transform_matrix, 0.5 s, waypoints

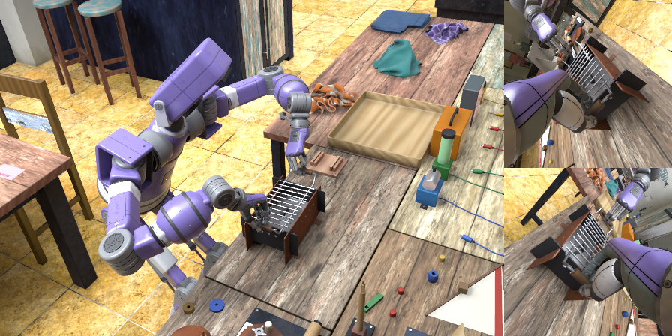R 485 -106 150, 35 2 -94, -4 100 0, 9, tips 15 33 125, 24 57 126, 6 59 125, -10 43 56. L 474 187 149, 35 2 -94, -3 100 1, 10, tips 15 -35 124, 24 -60 125, 6 -60 125, -10 -43 56. Base. Camera 1078 -996 1153, -45 66 -60, 85 51 -8
right matrix: -0.934 -0.039 0.354 0.485 -0.035 0.999 0.018 -0.106 -0.354 0.004 -0.935 0.150; gripper: 0.009; thumb: 0.015 0.033 0.125; index: 0.024 0.057 0.126; middle: 0.006 0.059 0.125; ring: -0.010 0.043 0.056
left matrix: -0.936 -0.031 0.352 0.474 -0.027 0.999 0.017 0.187 -0.352 0.006 -0.936 0.149; gripper: 0.010; thumb: 0.015 -0.035 0.124; index: 0.024 -0.060 0.125; middle: 0.006 -0.060 0.125; ring: -0.010 -0.043 0.056
base: 0.000 0.000 0.000

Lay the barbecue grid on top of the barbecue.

right matrix: -0.935 -0.030 0.354 0.485 -0.027 1.000 0.014 -0.106 -0.355 0.004 -0.935 0.145; gripper: 0.008; thumb: 0.015 0.032 0.125; index: 0.024 0.058 0.126; middle: 0.006 0.060 0.125
left matrix: -0.935 -0.033 0.353 0.474 -0.029 0.999 0.017 0.187 -0.354 0.006 -0.935 0.145; gripper: 0.009; thumb: 0.015 -0.034 0.124; index: 0.023 -0.060 0.125; middle: 0.006 -0.061 0.125
